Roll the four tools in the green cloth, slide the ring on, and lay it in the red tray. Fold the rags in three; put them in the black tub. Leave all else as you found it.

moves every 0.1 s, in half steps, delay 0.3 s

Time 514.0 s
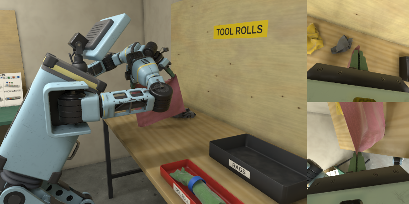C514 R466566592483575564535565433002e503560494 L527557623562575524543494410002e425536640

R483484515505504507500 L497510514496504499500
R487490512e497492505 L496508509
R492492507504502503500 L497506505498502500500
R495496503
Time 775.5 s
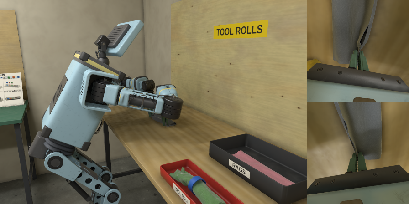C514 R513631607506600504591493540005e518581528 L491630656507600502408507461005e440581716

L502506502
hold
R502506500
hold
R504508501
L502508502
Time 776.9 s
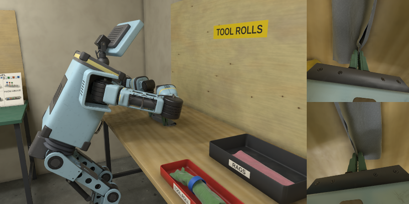C514 R513631607506600504591493540005e518581528 L492630657506600501408506461004e440581716

R508464502503500496500 L509466504499500494500
R512462500505500495500 L516464503502500492500
R518458502506500493500 L522458503502500490500
R524452501506500491500 L528452504502500490500
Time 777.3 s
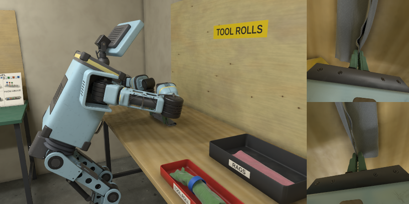C514 R515625607507600506592491539004e519578527 L494624657510599501409510461004e440579716

R528450502506500491500 L530450504502500490500
R531450500506500491500 L532450503502500490500
R535448497506500491500 L537448499502500490500
R540444496506500491500 L540444496502500490500
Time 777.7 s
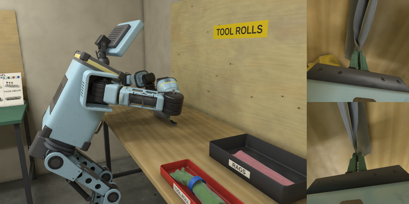C514 R519616607512599510591485539004e519574526 L498616658516599502409516461004e442574716

R546438493506500491500 L546440493502500490500
R549436490506498491500e500464482 L551436490502500490500e527460477
R550438488506498493500 L551438490502502490500e528458475
R547446489506500493500 L545446489502502490500
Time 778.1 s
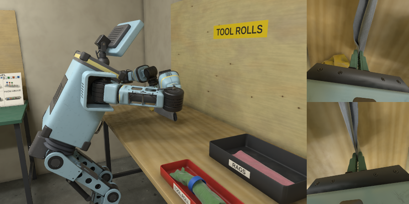C514 R526605607518597514590477538004e519568523 L506604657523597503411523461004e446568713

R536460493506500493500 L534460493502500492500
R526470495 L524472495502500492500
R511486496503500496500 L513486499
L504496501
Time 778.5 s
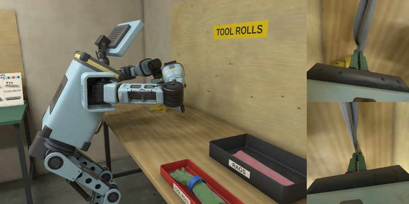C514 R537592604523596519588471538004e519562520 L516591655529595504412529462004e451561708

hold
hold
hold
hold
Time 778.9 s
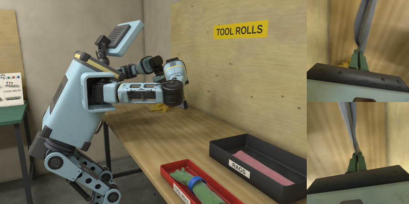C514 R539589604525595520587469537004e519562520 L519589655532595505413531463004e452560707

B500499500
B500497500
B500495500
B500493500
